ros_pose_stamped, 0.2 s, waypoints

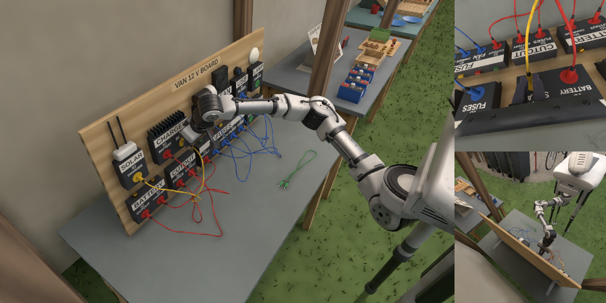R 895 134 289, 50 0 -87, -1 100 -1, 11. Base. Camera 328 646 946, 45 -58 -68, -80 -60 -1
pose: {position: {x: 0.8950, y: 0.1341, z: 0.2892}, orientation: {x: -0.006, y: 0.966, z: -0.002, w: 0.259}}
gripper: {position: 0.0112}
base: {forward: 0.0000, left: 0.0000, turn_left: 0.000}

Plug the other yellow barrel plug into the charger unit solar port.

pose: {position: {x: 0.9026, y: 0.1344, z: 0.2892}, orientation: {x: -0.006, y: 0.966, z: -0.002, w: 0.260}}
gripper: {position: 0.0003}
